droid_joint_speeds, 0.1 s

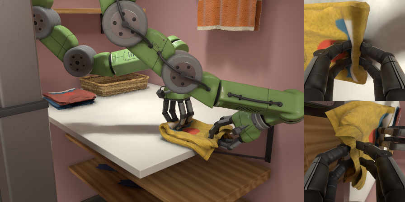R joints 39 10 26 42 149 161 -21, 408 -278 819, -9 82 -56, -6 56 83, 0, tips 18 -8 147, 18 8 148, -18 14 148, -18 -5 147. L joints -45 2 30 71 141 123 96, 386 -135 830, 0 -9 -100, -5 99 -9, 2, tips 18 8 146, 18 -9 146, -18 -9 145, -18 10 147. Torso joints 753. Base. Camera -351 -797 1193, 66 70 -27, 73 -68 -1

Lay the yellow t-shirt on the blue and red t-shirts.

[-0.02, -0.16, 0.25, 0.05, -0.16, 0.16, -0.06, 1.00, 0.000, 0.000, 0.000, 0.000, 0.000, 0.000, 0.000, 0.000, 0.000, 0.000, 0.000, 0.000, -0.02, -0.03, 0.04, 0.03, -0.04, 0.07, -0.02, 1.00, 0.000, 0.000, 0.000, 0.000, 0.000, 0.000, 0.000, 0.000, 0.000, 0.000, 0.000, 0.000, 0.000, 0.000, 0.000, 0.00]
